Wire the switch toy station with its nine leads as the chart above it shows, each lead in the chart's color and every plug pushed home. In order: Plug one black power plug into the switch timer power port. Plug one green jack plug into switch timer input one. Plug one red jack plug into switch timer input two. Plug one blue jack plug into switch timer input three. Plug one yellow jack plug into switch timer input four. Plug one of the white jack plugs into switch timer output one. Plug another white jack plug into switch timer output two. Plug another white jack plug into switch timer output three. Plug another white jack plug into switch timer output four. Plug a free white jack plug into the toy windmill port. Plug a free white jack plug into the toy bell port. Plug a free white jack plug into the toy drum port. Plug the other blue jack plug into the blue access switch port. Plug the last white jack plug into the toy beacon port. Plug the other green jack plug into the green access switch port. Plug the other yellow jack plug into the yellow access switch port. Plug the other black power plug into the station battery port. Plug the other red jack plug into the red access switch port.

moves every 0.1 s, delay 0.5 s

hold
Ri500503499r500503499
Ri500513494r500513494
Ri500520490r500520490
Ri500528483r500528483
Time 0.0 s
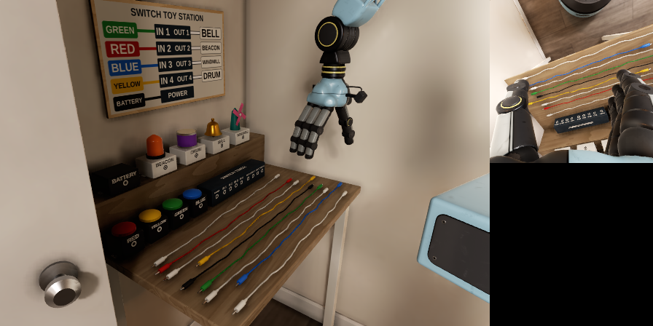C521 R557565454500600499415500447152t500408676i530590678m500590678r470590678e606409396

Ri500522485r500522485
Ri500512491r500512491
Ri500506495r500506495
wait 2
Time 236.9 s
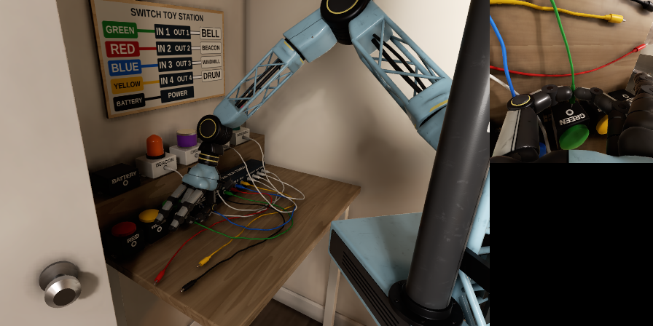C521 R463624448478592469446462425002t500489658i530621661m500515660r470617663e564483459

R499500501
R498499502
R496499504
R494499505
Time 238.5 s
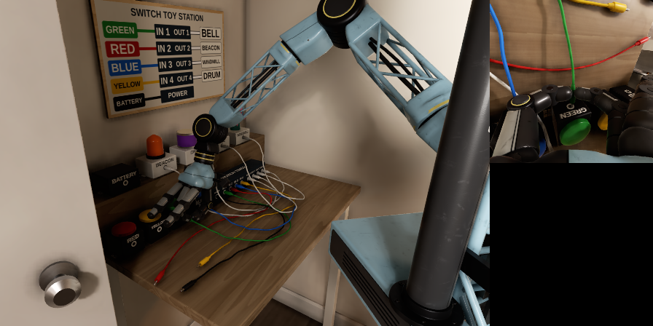C521 R460624450479592468446462425002t500489658i530623659m500515660r470626656e562485460

R497499503
R500499501
R503499499
R504500499
R503500501
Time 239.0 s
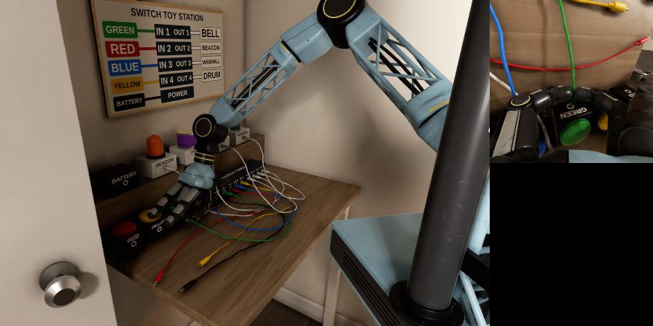C521 R460624450478592469446462425002t500489658i530623659m500515660r470626656e562485460

R499500503
R496500503
R496500502
R497500503
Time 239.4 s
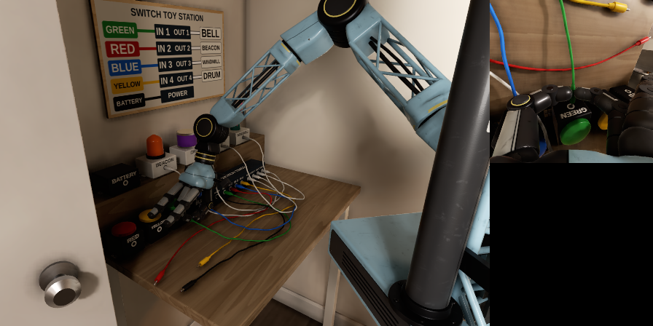C521 R461624450478592469446462425002t500489658i530623659m500515660r470626656e563484459

R497500503
hold
hold
R498499502
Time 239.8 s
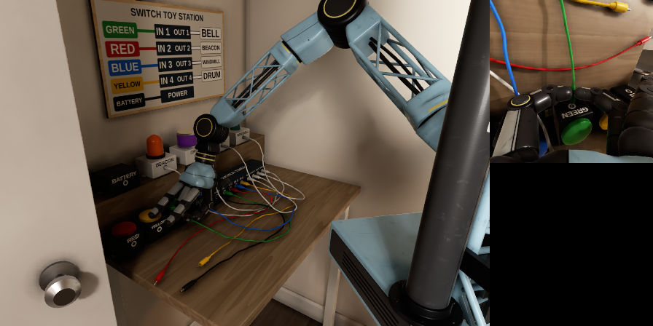C521 R460624451478592469446462425002t500489658i530623659m500515660r470626656e563485460

R499499501
R502500498
R504500497
R502501498
R497501501
R494502503
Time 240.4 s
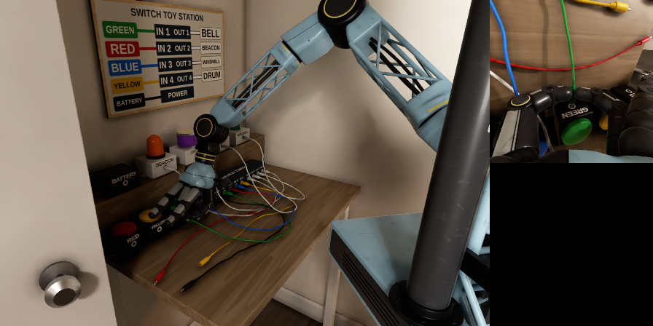C521 R460624451478592469446462425002t500489658i530623659m500515660r470626656e563485460

R494501504
R496500504
hold
hold
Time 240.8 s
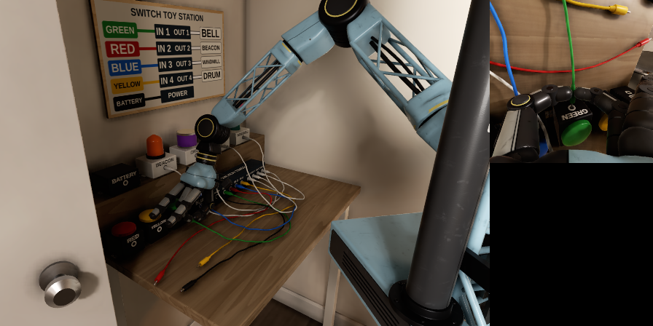C521 R461625451478592469446462425002t500489658i530623659m500515660r470626656e563485460

R499500501
hold
hold
R497499503
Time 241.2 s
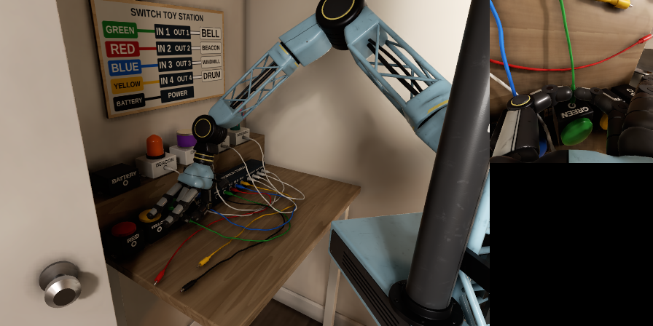C521 R459625451478592469446462425002t500489658i530623659m500515660r470626656e562486460

R495499504
R492499506
R491499507
hold
hold
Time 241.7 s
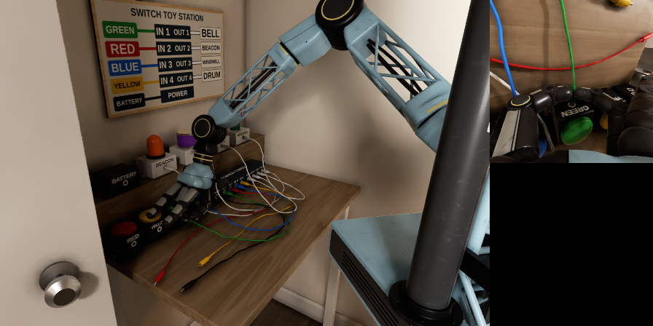C521 R459625452478592469446462425002t500489658i530623659m500515660r470626656e562486460

R496499503
R498499502
hold
hold
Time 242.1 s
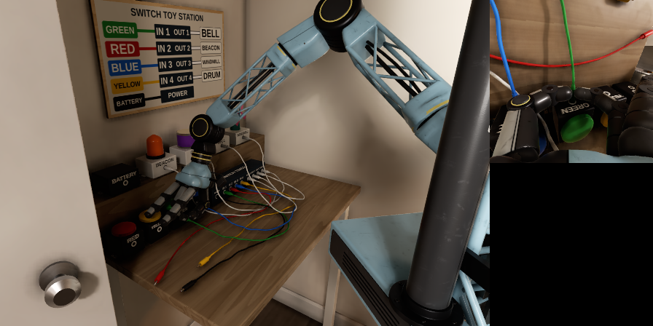C521 R457625453479592468446462425002t500489658i530623659m500515660r470626656e561487460

R499499501t500506495i500503497m500481489r500498501
R500499500t500491500m500502500
Rt500485500m500506499
Rt500485500m500508499
R499500500t500492500r500501500
R499499499t500496500m500502500
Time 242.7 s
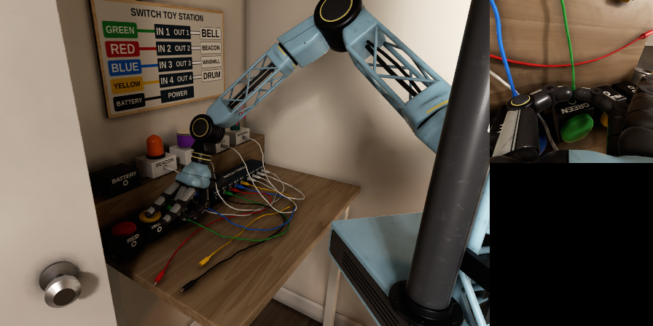C521 R457625453478592469446462425002t500489658i530623659m500515660r470626656e561487460

Rm500499501
R500500499
R500500499t500500501
Rt500501501
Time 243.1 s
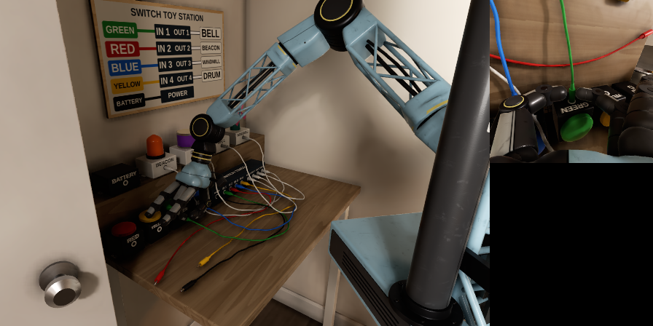C521 R457625453478592469446462425017t500478658i530623659m500519660r470624657e561487460

Rt500502501
Rt500502500
Rt500502500
hold
R501497500
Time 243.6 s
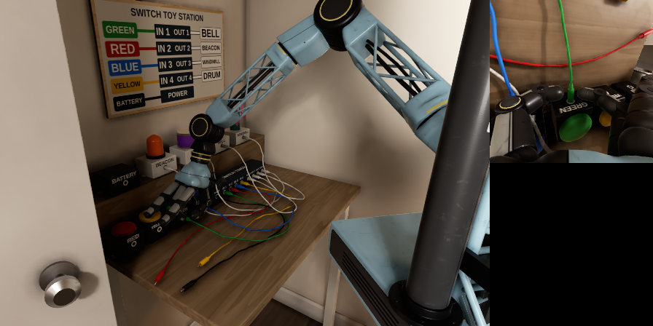C521 R457624452478593469446462425022t500475658i530623659m500520660r470625657e561487460

R503494500501500500500
R508488499502499499500
R513482497503496498500
R518476491504491497500
R522474485504485497500
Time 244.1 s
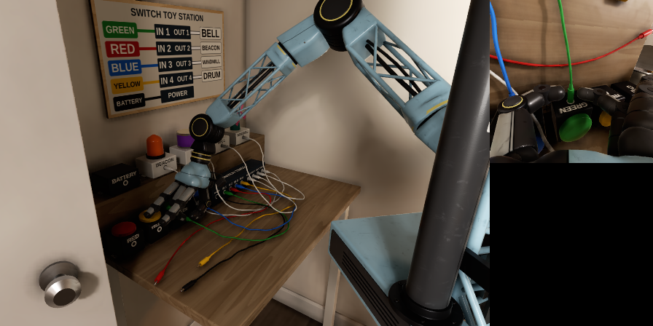C521 R457624452478592469446462425019t500477658i530623659m500520660r470625657e561487460

R519478482504481498500
R514485482503480498500
R509491481503480498500
R506494481503481498500
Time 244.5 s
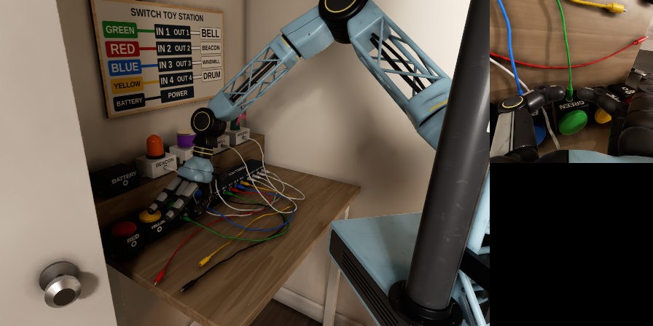C521 R462618451482594471450466420019t500477658i530623659m500520660r470625657e564480456

R504495482504481498500
R503497483504481499500
R502498482504480499500
R502498482503480499500
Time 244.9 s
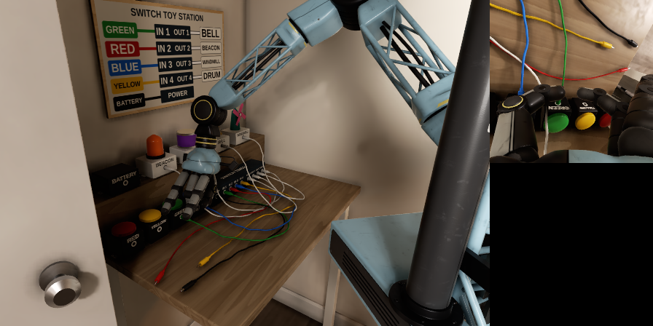C521 R468611444491596473473471408019t500477658i530623659m500520660r470625657e566474451

R501498482503481500500
R502499483504481500500
R502499483504481501500
R501500482504481501500
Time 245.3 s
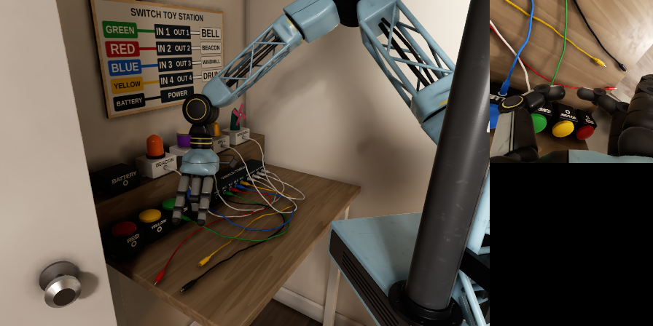C521 R470609437498597476495476403019t500477658i530623659m500520660r470625657e564473449

R503501482503481501500
R503501482503481501500
R502503481503481501500
R502505481503481502500
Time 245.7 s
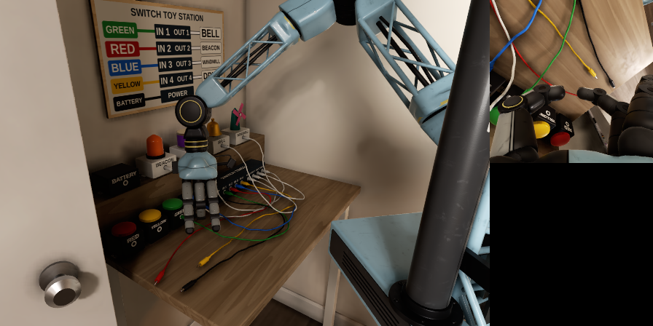C521 R471609429505598483526482405019t500477658i530623659m500520660r470625657e560472446

R502508481503481502500
R503511480503481502500
R502516479503481502500
R503519479502482503500
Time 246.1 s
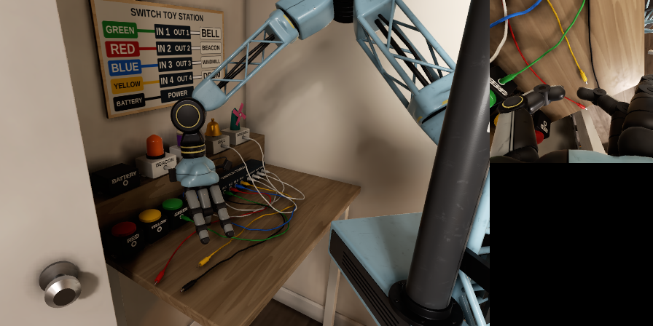C521 R472610422507599489551487415019t500477658i530623659m500520660r470625657e558471443

R502516484501487502500
R502511489501492501500
R501505495501496501500
hold
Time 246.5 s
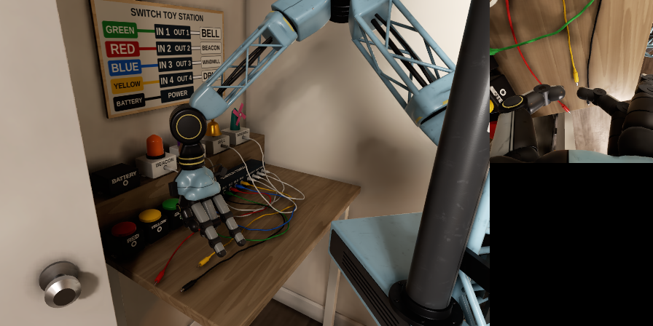C521 R472613415506600494570491429019t500477658i530623659m500520660r470625657e556471442

hold
hold
R501503501
R503506503
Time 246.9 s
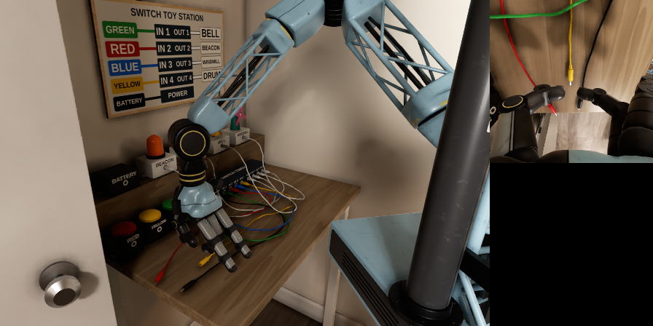C521 R473619409505600497582495443019t500477658i530623659m500520660r470625657e551473441

R505512506500499500500
R507516509
R507519508500499500500
R506519507500499500500
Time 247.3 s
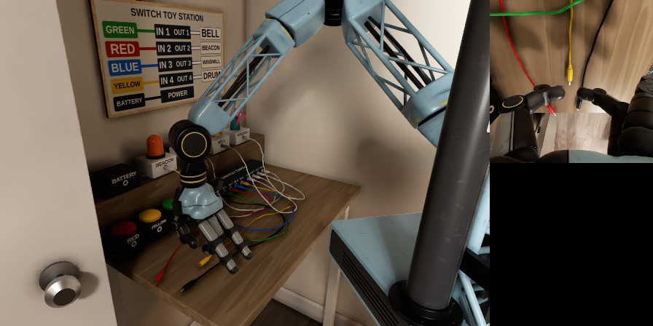C521 R473619409504600497582495443019t500477658i530623659m500520660r470625657e551473441

R503516503
R501513501
R500509500
R500506500
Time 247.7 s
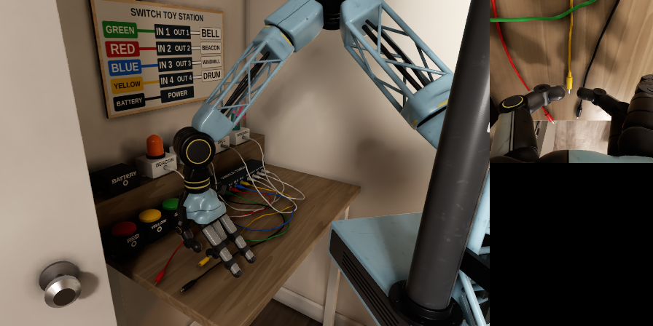C521 R476626412505600497582495444019t500477658i530623659m500520660r470625657e550475443

Rt500501500
hold
hold
hold
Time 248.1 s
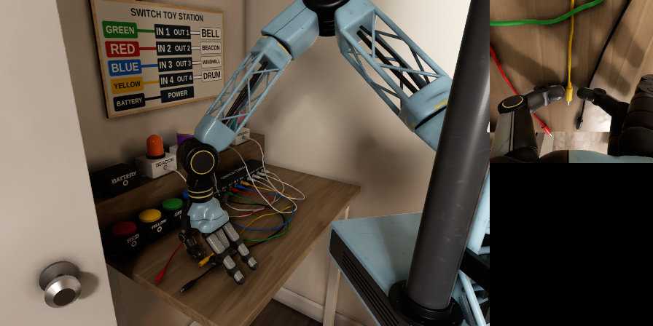C521 R476631413505600497583495444019t500477658i530623659m500520660r470625657e548478444

hold
R501499500t500502501i500502498m500497500
R501497500t500504501m500495500
R501497500t500504500m500495500
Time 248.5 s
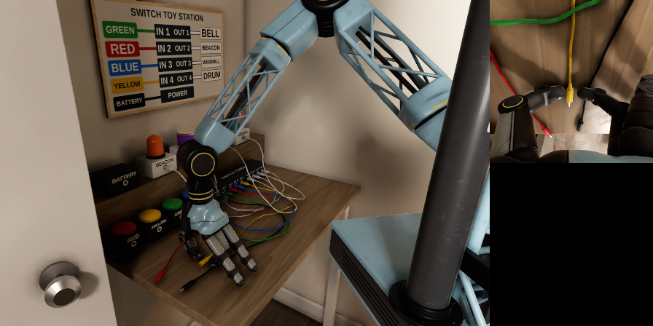C521 R476632413504600497583495444018t500478657i530623659m500520660r470625657e547479444

Rt500504500m500495500
Rt500504500m500495500
Rt500504500m500495500
Rt500504500m500495500
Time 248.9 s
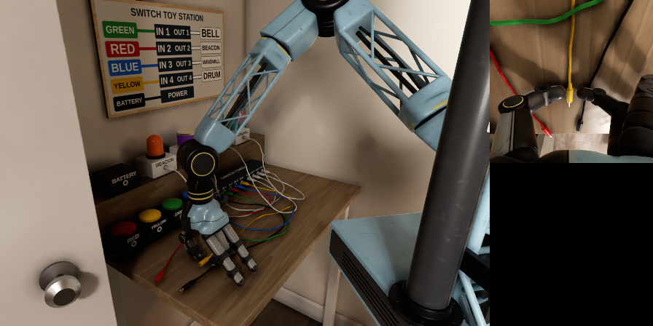C521 R476632413504600497583495444014t500480658i530622660m500518660r470625657e548478444

Rt500502498m500495497r500499501
Ri500501499r500498502
R500499500t500504497m500493496r500497502
R500496500i500500499r500497502
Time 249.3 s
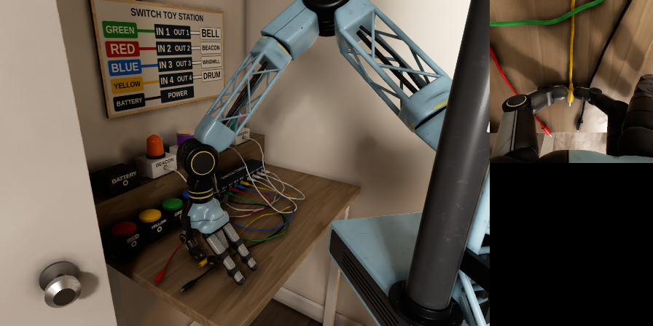C521 R476631413505600497583495444005t500484659i530621660m500512661r470625657e548478444

R500490500500501500500i500501499m500493497r500498502
R500484500499503500500t500505497i500501499m500492496r500496503
R500476500499509498500t500506497m500491495r500495504
R499471501498515497500i500502498r500498502
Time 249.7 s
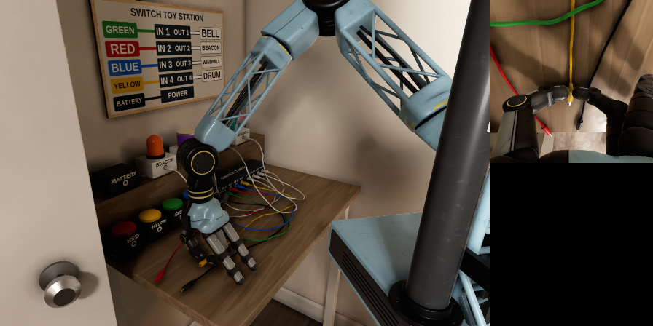C521 R476631413505600497583495444004t500484658i530621661m500511660r470624658e548478444

R495470502497519497500m500490494
R494474505496520497500t500507496i500502498m500489494r500505496
R493478506496520497500
R492480505496520497500t500508496m500488493
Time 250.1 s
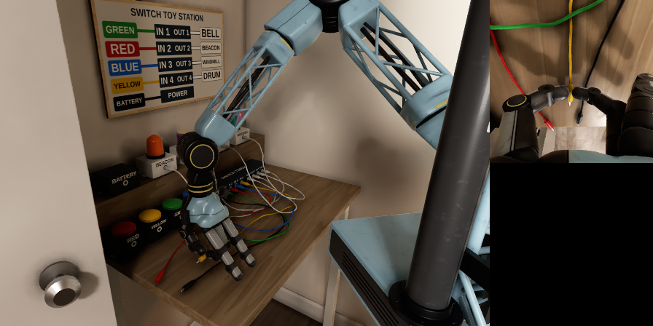C521 R476626413505600497581494442004t500484658i530617663m500511660r470619662e550476444

R492484506496520497500t500508495i500504497m500487492r500501499
R491487506496520498500
R491491507496520498500t500509495m500485492
R491494507496520499500
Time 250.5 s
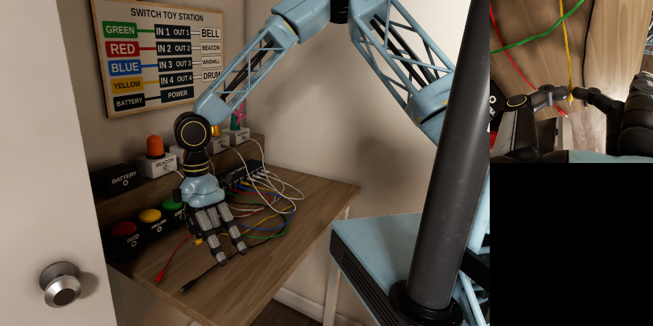C521 R474614414507599490560488421004t500484658i530614666m500511660r470617664e556471442

R491498507495520499500t500510494i500499500m500484490
R491500507495519499500
R491502507495519500500t500511493m500483489r500502498
R490503508496520500500t500512493i500495504m500482488
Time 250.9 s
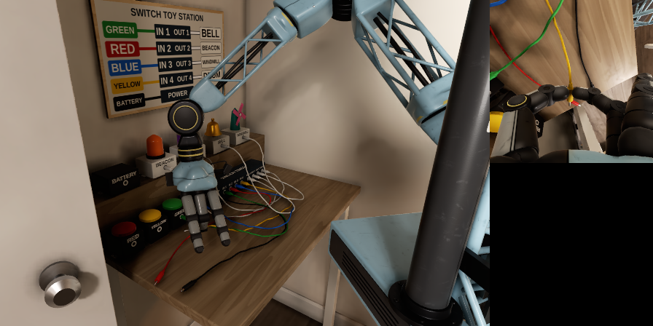C521 R471608417507598483534482408004t500484658i530617663m500511660r470615666e557470442

R491505507496520500500
R490506507496520501500t500513492i500494504m500481487r500503497
R490507508495520501500i500498501m500480487
R490507508495520502500
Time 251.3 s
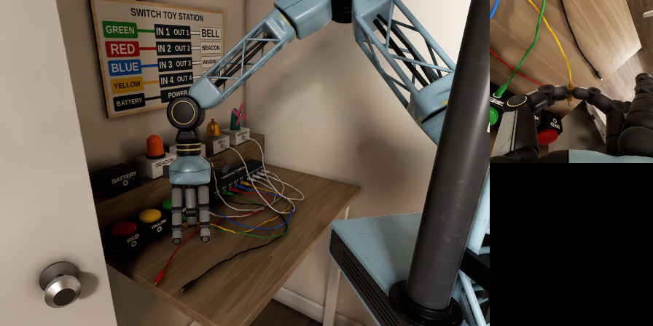C521 R467608419503597476510476404003t500484658i530616664m500511661r470614666e558471444

R489509508496520502500t500514491i500498501m500479485r500505496
R489511508496520502500
R487514509496519502500t500515491i500497502m500477485r500505497
R485518511497518503500
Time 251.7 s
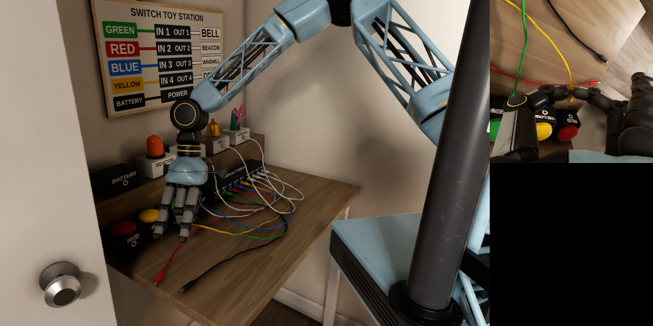C521 R462610422494595470479469407003t500484659i530610668m500511661r470610669e558473446

R485521511498512502500t500515490i500498501m500476483
R487522510499506501500t500516489i500498501m500475482r500501499
R490517508i500498501r500498501
R494511504i500498501m500474481r500497502
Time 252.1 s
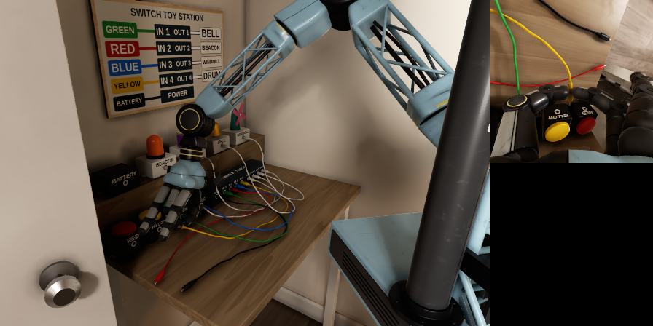C521 R458614425485593468457464417003t500484659i530609669m500511661r470610669e558475448

R497504502t500517488r500495503
R499502500i500498501m500473480r500495503
hold
Rt500518488i500498501m500472479r500495503
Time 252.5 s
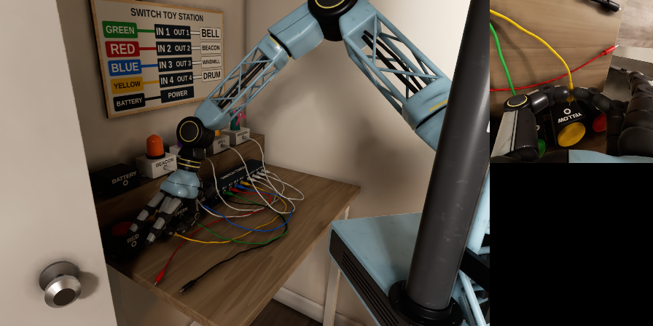C521 R452622429478592467446461425003t500484659i530606670m500511661r470614666e554481451

Rt500519487m500471478r500495503
hold
Ri500498501m500470477r500496502
hold
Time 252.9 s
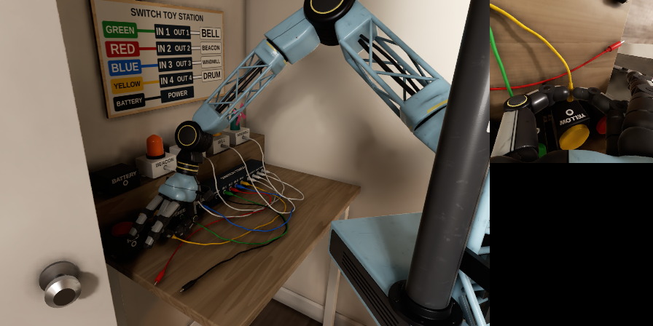C521 R451624430478592468446461425003t500484659i530604671m500511661r470608670e552483453

Rt500520485i500498501m500469475
hold
Rt500521485i500498501m500468474r500498501
hold
Rt500522484i500498501m500467473r500498501
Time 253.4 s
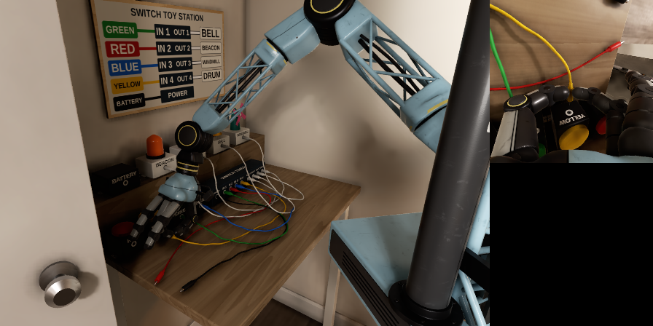C521 R451624430478592468446461425003t500484659i530602672m500511661r470602673e552483452

hold
Rt500523483i500498501m500466471r500498501
Ri500507496r500509495
Ri500518489r500521486
Ri500521486r500522485
Ri500517488r500518487
Ri500512491r500510492
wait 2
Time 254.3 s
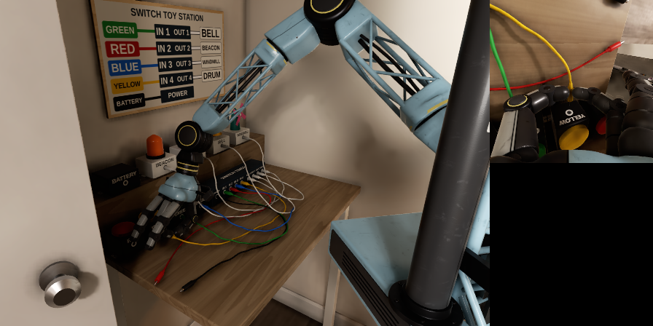C521 R451624430478592468446461425003t500484659i530603672m500511661r470604672e552483452

hold
hold
hold
R499499501
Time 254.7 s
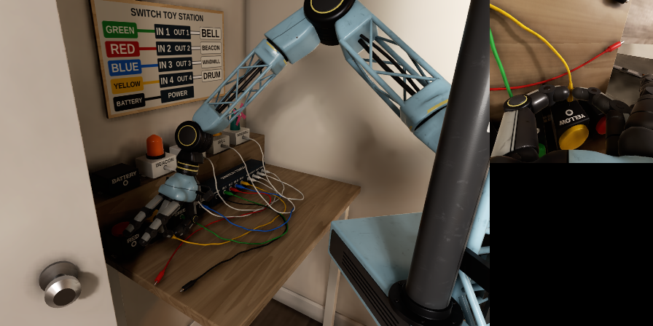C521 R451624430478592468446461425003t500484659i530623658m500511661r470625657e552483452

R498499502
R496499504
R494499505
R493499506
R493499505
R494499505
R494499504
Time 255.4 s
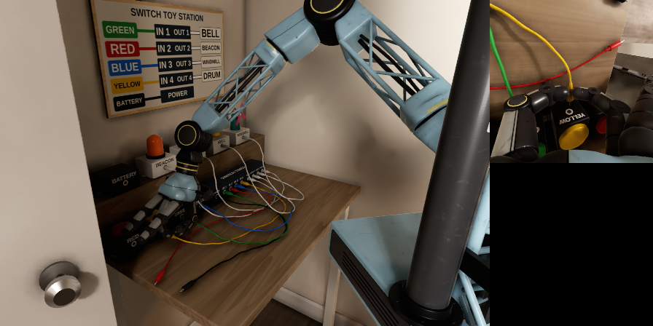C521 R450624431478592468446461425003t500484659i530626656m500511661r470626655e552484453

R496500503
R497500503
hold
hold
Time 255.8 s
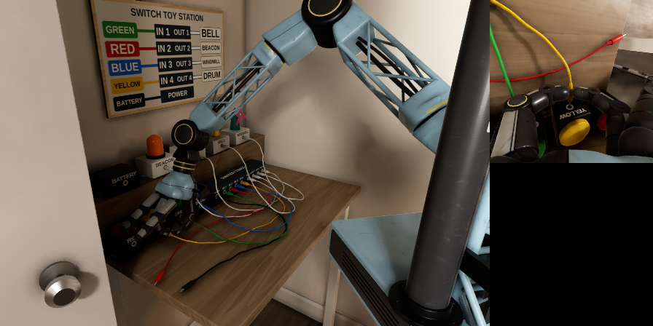C521 R447624433478592468446461425003t500484659i530626656m500511661r470626655e551485453

hold
R497499502
R494499504
R492499506
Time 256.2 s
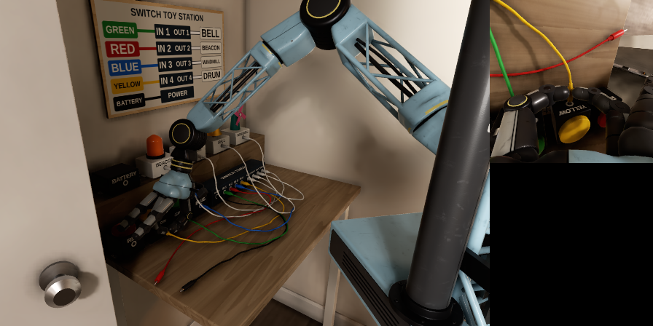C521 R446624434478592468446461425003t500485659i530626656m500511661r470626655e550486453

R491499507
hold
hold
R497499503
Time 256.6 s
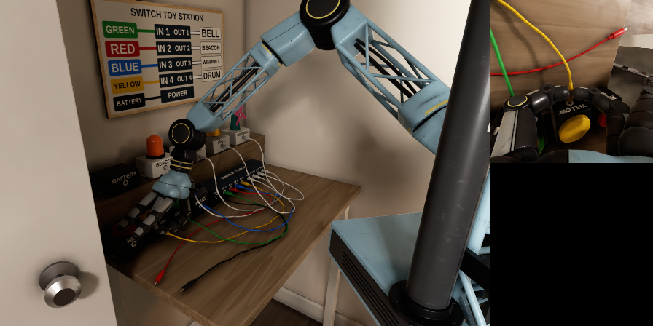C521 R446624434478592468446461425003t500485659i530626656m500511661r470626655e550486453

R498499502
hold
hold
R499499501t500512492m500480487
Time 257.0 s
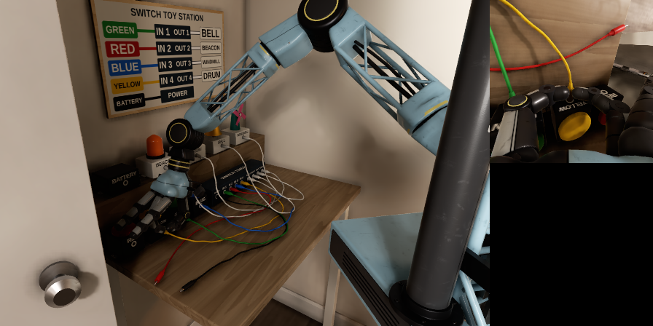C521 R444624435478592468446461425003t500485659i530626656m500511661r470626655e549487454

R500499500t500499500m500499500
Rm500501500
Rt500499500
Rt500499500m500501500
R500500499t500498500m500502500
R500499498t500494500m500505500
Rt500491499i500499501m500508499r500499501
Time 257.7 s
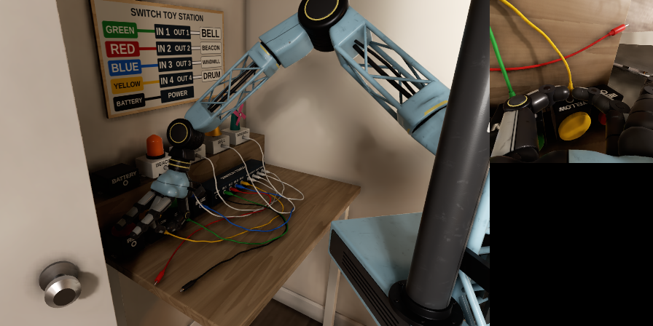C521 R444624435478592468446461425003t500484659i530626656m500511661r470626655e550487454

Rt500494499
R500500500t500499499
Rr500499501
hold
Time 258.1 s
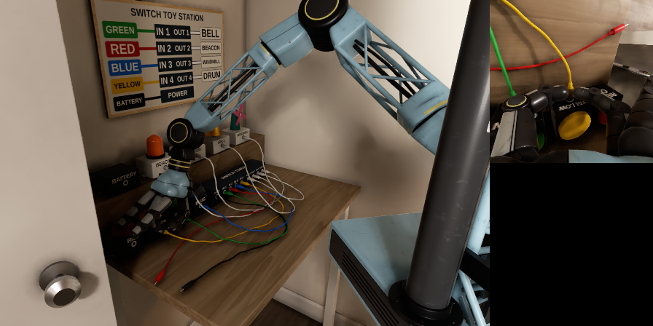C521 R444624435478592468446461425008t500482659i530626656m500513661r470626655e549487453

hold
R502497500
R504494500501500500500
R508488500502499499500
R512482498503497498500
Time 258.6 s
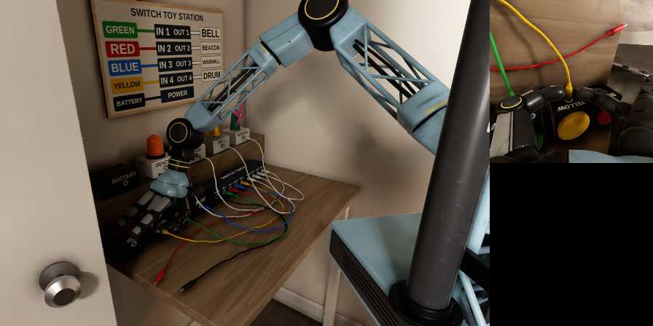C521 R444623434478592468446461425019t500477658i530625657m500520660r470625657e549487453

R517476492504491498500
R522475484504485498500
R520479481504482498500
R516485481504481497500
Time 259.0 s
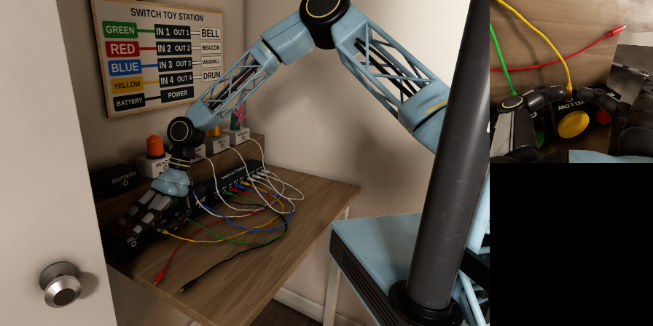C521 R445622434478592469446462425019t500478658i530625657m500520660r470625657e550486453

R511490480503481497500
R509493480503481498500
R508496481504481499500
R506498481504481499500
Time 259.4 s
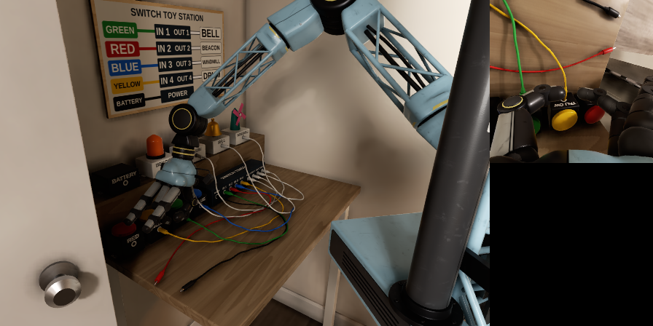C521 R453613430484594471457467416019t500478658i530625657m500520660r470625657e554477448

R505499480504481499500
R504499480504481499500
R504499480504481500500
R505499480504481500500
